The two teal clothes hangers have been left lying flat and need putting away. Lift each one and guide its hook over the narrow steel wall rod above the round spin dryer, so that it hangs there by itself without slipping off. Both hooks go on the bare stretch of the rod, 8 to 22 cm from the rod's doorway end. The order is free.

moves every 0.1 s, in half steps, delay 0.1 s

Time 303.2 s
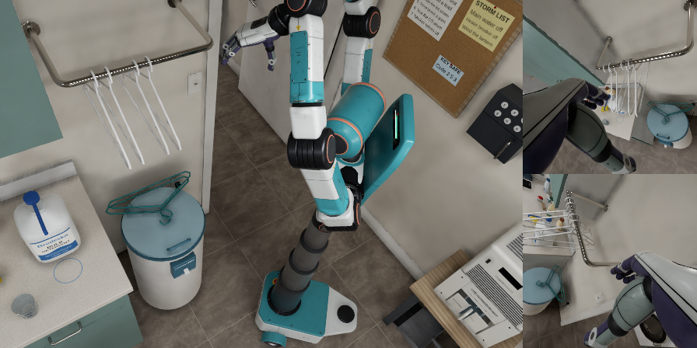C552 R535656537500600500402500520093t515490622i521603619m504605623r487605619l472601598e607672546 L515656459500600500598500480093t515510622i521397619m504395623r487394619l472399598e554670402

hold
Lm500501500
R500500500 Li498500500m500515501r500508502l500502501
Li496500500m500539494r500536501l501519507
R504498498 L504498498i495500500m501558477r501558485l504543503
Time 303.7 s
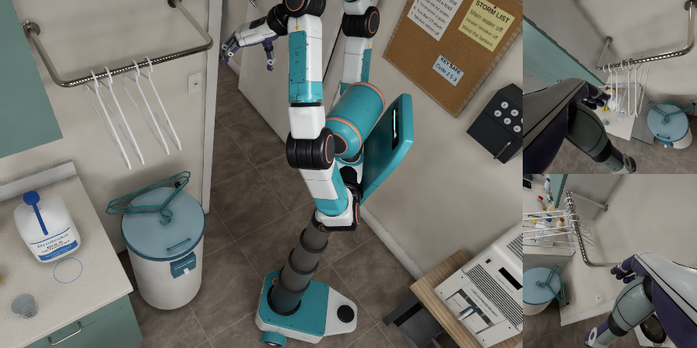C552 R534657537500600500402500520093t515490622i521603619m504605623r487605619l472601598e607672546 L514657459500600500598500480092t515510622i519397619m504411624r487405622l472403601e554670402

Lm502552465r503562465l509561482
Lm502531470r504541461l509550468
L498500500i499500500m501512483r503518471l507528470
Lm501504493r501503488l503508483
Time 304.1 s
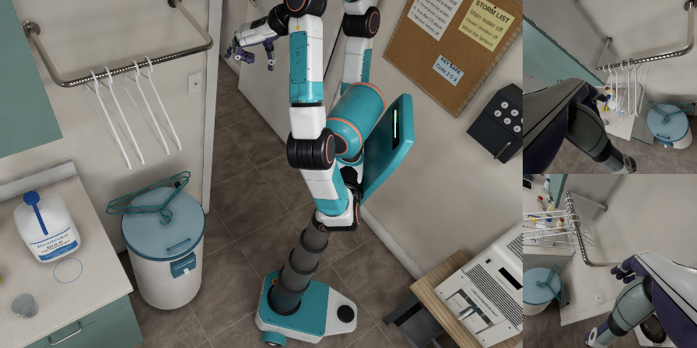C552 R534656537500600500402500520093t515490622i521603619m504605623r487605619l472601598e607672546 L514657459500600500598500480065t515510622i516397619m506463589r491468582l481467575e554670402

Lr500501495
L498514506t500496500i500503501r500501497l501500497
L489536517498498498500t500492500i500506502
L480560529498496498500t500490500i500509503l501500499e485510485
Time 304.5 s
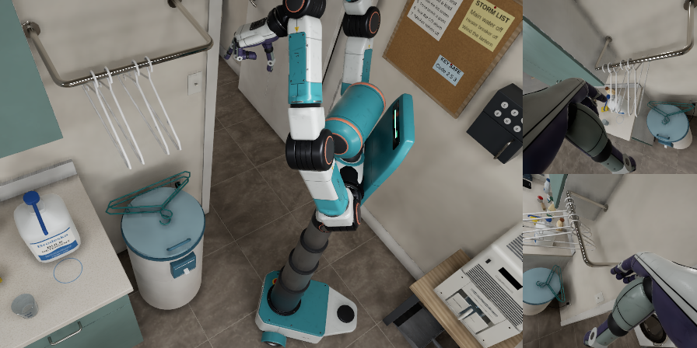C552 R534656537500600500402500520093t515490622i521603619m504605623r487605619l472601598e607672546 L512662461501600499598499481058t515505622i516401620m507464587r491469579l481467571e551672401

L473580538498494498500t500489500i499510503e481514482
L471590540498494496500t500489500i499511502r500500499e467522489
L469592540498494496500t500488500i499511502e460526497
L467594540498494498500t500490500i500511501e462526501
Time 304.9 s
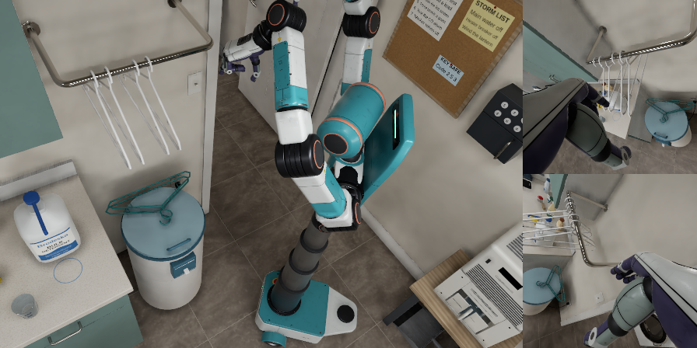C552 R534656537500600500402500520093t515490622i521603619m504605623r487605619l472601598e607672546 L506680469503600498599497485040t515493622i515412622m507464587r491469579l482468571e545676399

L469596540500494498500t500493500i500510501e464528503
L471596540500496496500t500494500i500510500e463528507
L471594538500496498500i500510500e465528511
L469596536500496498500t500495500i500508500e467530511
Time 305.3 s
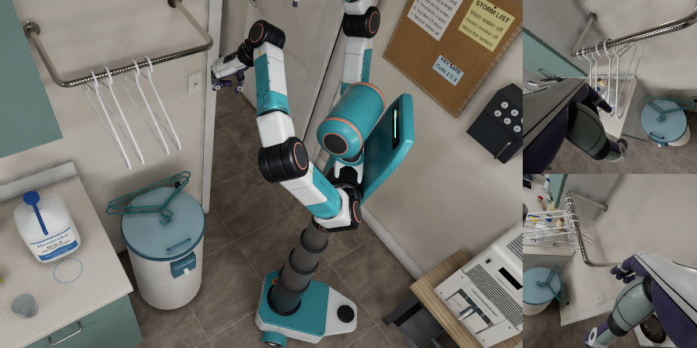C552 R534656537500600500402500520093t515490622i521603619m504605623r487605619l472601598e607672546 L499701478505600497599495489025t515485622i515425623m507464587r491469579l482468571e537682400

L471598534500496498500t500494500i500506500
L471598532500494500500t500492500i500506500
L473598532502494500500t500492500i500506500
R502500500 L474598530502496500500t500492500
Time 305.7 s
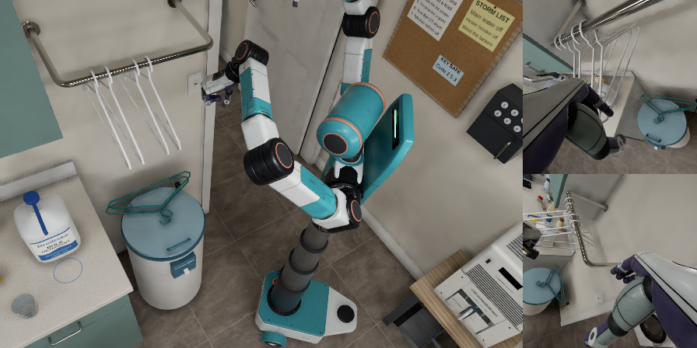C552 R534656537500600500402500520093t515490622i521603619m504605623r487605619l472601598e607672546 L492727486506600498600494494012t515476622i515433623m507464587r491469579l482468571e529690404

L474600528500496500500t500496500i500502500
L474600526502496500500t500499500i500501500
L474600526502496500500t500493498i501508499m500500499r500500498l501500499
L474602524502496500500t500498500i500499500m499500500r500500499l501500500
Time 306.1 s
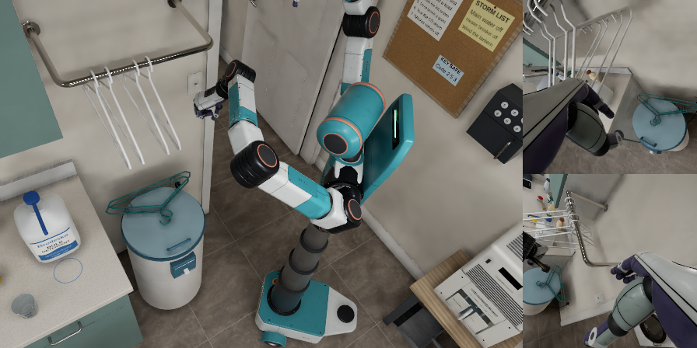C552 R534657537500600500402500520093t515490622i521603619m504605623r487605619l472601598e607672546 L486749492507600499600493497005t515471622i516438622m507464586r491469578l482468570e522700409

L474602522504496500500t500498500i500498500
L474602520m500500501l500500501e476546520
L473602516502496500500e480544521
L471600514504496502500e480550521
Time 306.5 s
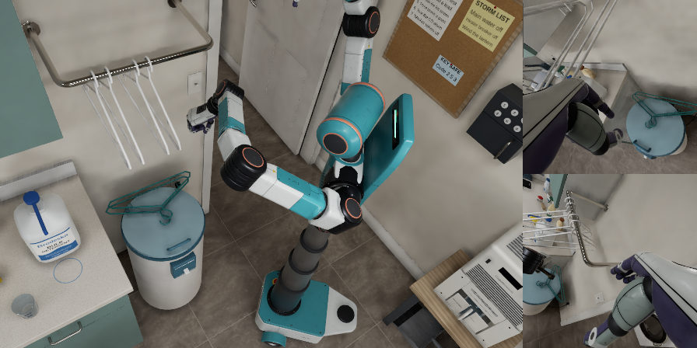C552 R534657537500600500402500520093t515490622i521603619m504605623r487605619l472601598e607672546 L480770496507600500600493499006t515470622i516434622m506464587r491469578l482468570e516710414

L469602512504498502500e481554517
L469602510504498502500
L469602508504498502500
L469602506506498502500
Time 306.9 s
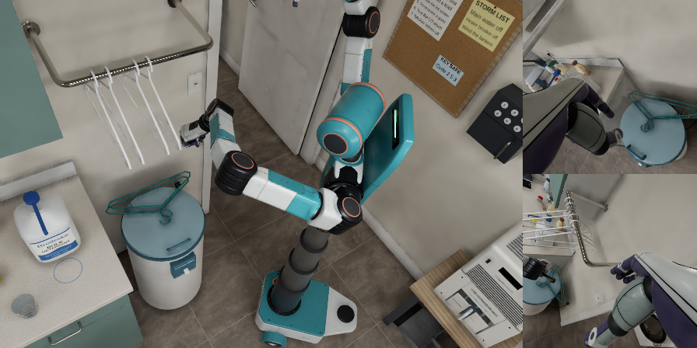C552 R534657537500600500402500520093t515490622i521603619m504605623r487605619l472601598e607672546 L473793499506600503600494500006t515470622i516434622m506464587r491469578l482468570e512724418

L470602504506498502500e489560515
L468602502506498502500e493558515
L468602500506498502500e495562514
L468602496506498504500
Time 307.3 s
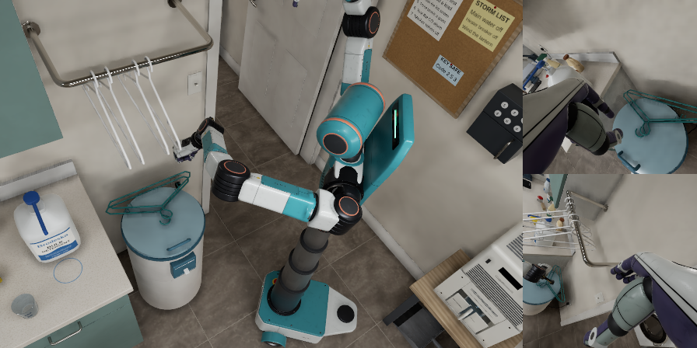C552 R534657537500600500402500520093t515490622i521603619m504605623r487605619l472601598e607672546 L466816499505600507600495502006t515470622i516434622m506464587r491469578l482468570e510738422

L468600496506498504500
L468602494508500505500
L468602494508500505500
L471598492508498505500
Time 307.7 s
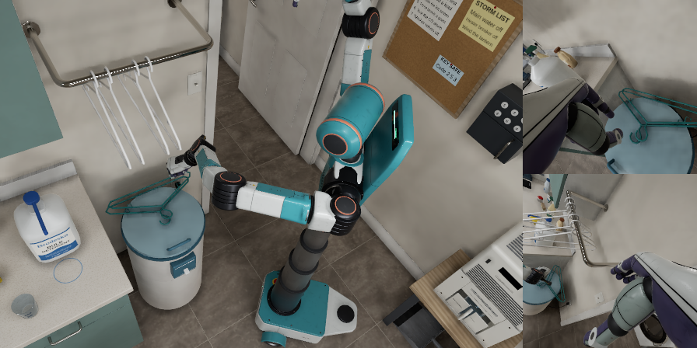C552 R534657537500600500402500520093t515490622i521603619m504605623r487605619l472601598e607673546 L459840498502599512600498502006t515470622i516434622m506464587r491469578l482468570e511755424

L473592492506498504500e520588506
L477576492506500502500e519576508
L483554493504500502500e515548511
L488530495e509524511
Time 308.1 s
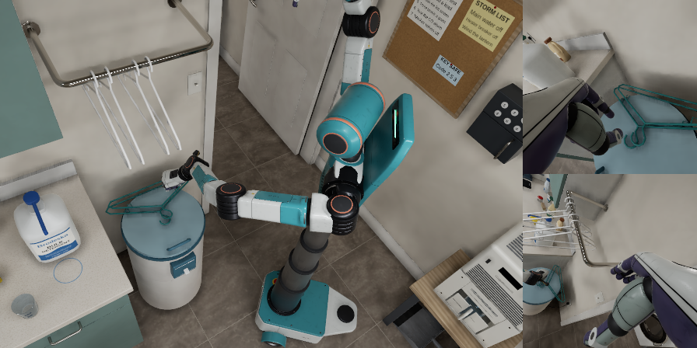C552 R534657537500600500402500520093t515490622i521603619m504605623r487605619l472601598e607672546 L454857497501599515600499502006t515470622i516434622m506464587r491469578l482468570e514771426

L496512498502500502500
hold
hold
hold
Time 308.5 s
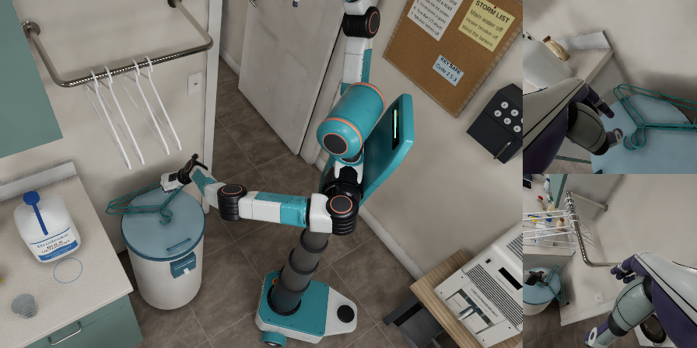C552 R534657537500600500402500520093t515490622i521603619m504605623r487605619l472601598e607672546 L453858497500599516600500502006t515470622i516434622m506464587r491469578l482468570e515772427

hold
hold
L500496500
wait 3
R500502500 L500502502e502514498
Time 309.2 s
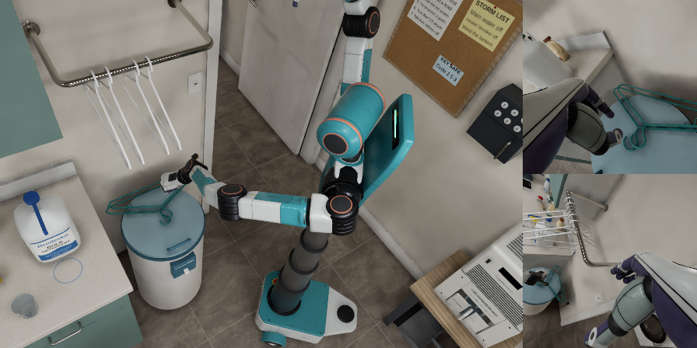C552 R534657537500600500402500520093t515490622i521603619m504605623r487605619l472601598e607672546 L453858497500599516600500502006t515470622i516434622m506464587r491469578l482468570e515772427

R500512500e500514500 L502512502e507542489
R500526500e500526500 L502528498e512568481
R502538498e502538502 L500540498e513580483
R502548498e504544506 L498548498e517586491
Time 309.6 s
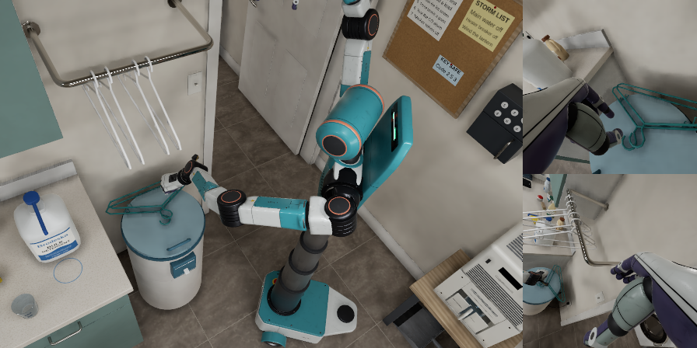C552 R534662537500600500402500520093t515490622i521603619m504605623r487605619l472601598e607678547 L453864497500599516600500502006t515470622i516434622m506464587r491469578l482468570e517785424

R500550500e505544508 L500550500e516582495
R500542502e502542504 L502544500e512570497
R502538500e500540500 L502538500e510562497
R502538498e500538500 L500538500e508560497
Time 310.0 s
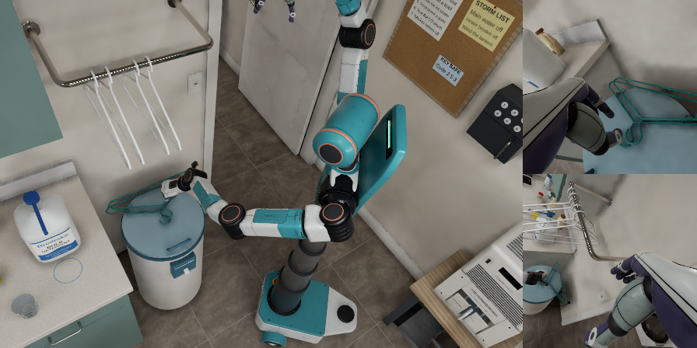C552 R534672538500600500402500520093t515490622i521603619m504605623r487605619l472601598e608687548 L453873497500599516600500502006t515470622i516434622m506464587r491469578l482468570e520801423

R500538498e500540498 L500540500e508558499
R500538500e498540498 L502540500e508560499
R502540500e500540500 L502540500e510562499
R502540498e502540500 L502542500e512562501
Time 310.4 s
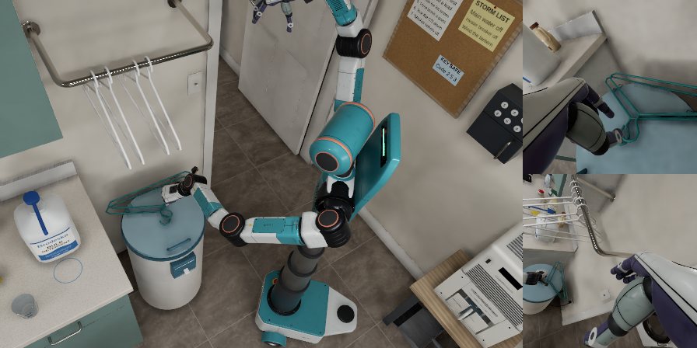C552 R534681537500600500402500520093t515490622i521603619m504605623r487605619l472601598e608696548 L453882497500599516600500502006t515470622i516434622m506464587r491469578l482468570e522814423

R502538498e500540500 L502538502e512560503
R502538500e498538498 L500536500e512560501
R500536500e498538498 L500536500e514564501
R500530500e495536492 L500530500e514564501
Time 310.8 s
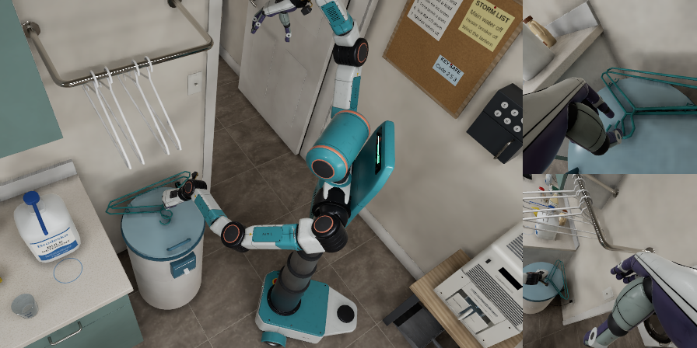C552 R534691537500600500402500520093t515490622i521603619m504605623r487605619l472601598e608705548 L453892497500599516600500502006t515470622i516434622m506464587r491469578l482468570e525828423

R502518500e495524490 L500518498e516552503
Re498510496 Le514530505
hold
R502500498
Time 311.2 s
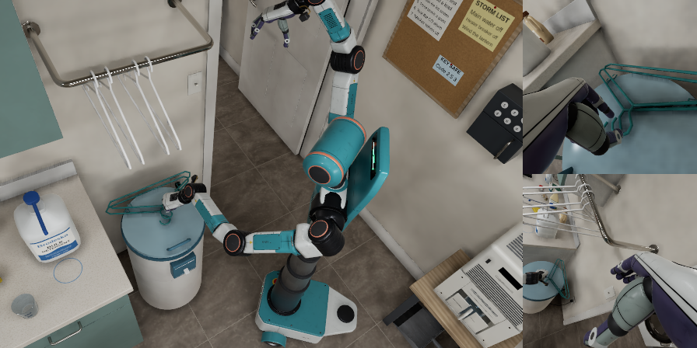C552 R534693537500600500402500520093t515490622i521603619m504605623r487605619l472601598e607708546 L453894497500599516600500502006t515470622i516434622m506464587r491469578l482468570e527835424

hold
hold
L500522500
R502500500 L500546500
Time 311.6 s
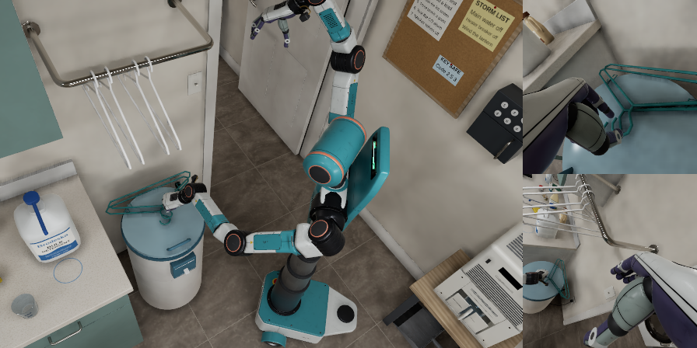C552 R534693537500600500402500520093t515490622i521603619m504605623r487605619l472601598e607708546 L453895497500599516600500502006t515470622i516434622m506464587r491469578l482468570e528836425

L500558498
L500558498500498502500e508500527
L500550500e502492526
L500538500e498490522
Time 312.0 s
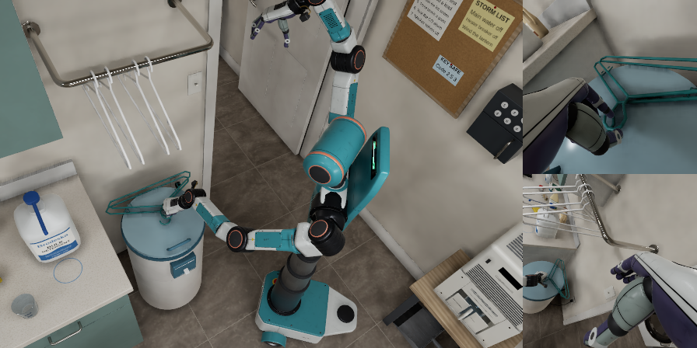C552 R534693537500600500402500520093t515490622i521603619m504605623r487605619l472601598e607708546 L453908497499599516600500503006t515470622i516434622m506464587r491469578l482468570e530836430

L500528498e501492518
L500520498e503494518
L500518500e502492520
L500516500
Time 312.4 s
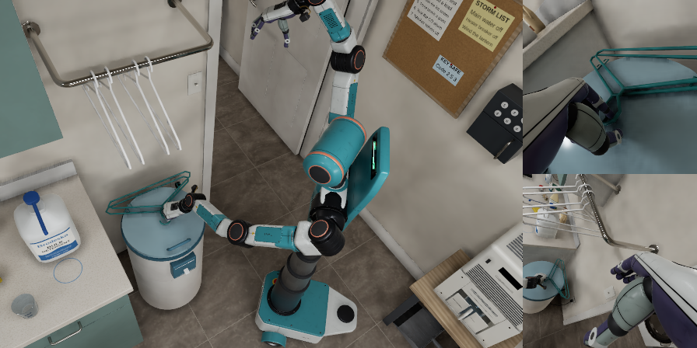C552 R534693537500600500402500520093t515490622i521603619m504605623r487605619l472601598e607708546 L453914497499599516600500503006t515470622i516434622m506464587r491469578l482468570e530834435

L500508500
hold
hold
hold
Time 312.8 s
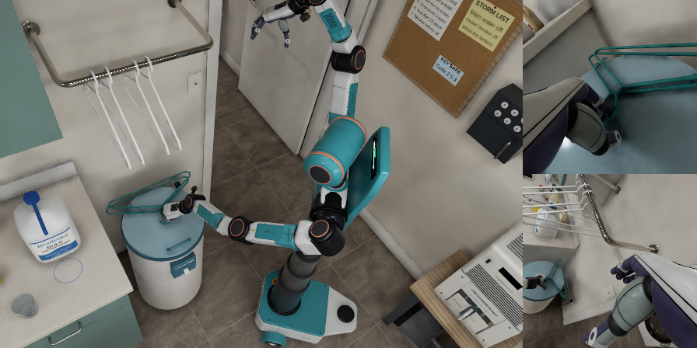C552 R534693537500600500402500520093t515490622i521603619m504605623r487605619l472601598e607708546 L453915497499599516600500503006t515470622i516434622m506464587r491469578l482468570e530833436

L500498498t500496500i499499500
L502494498t501495500i499500500
Lt500495500i500501500
Lt500495500i500501500
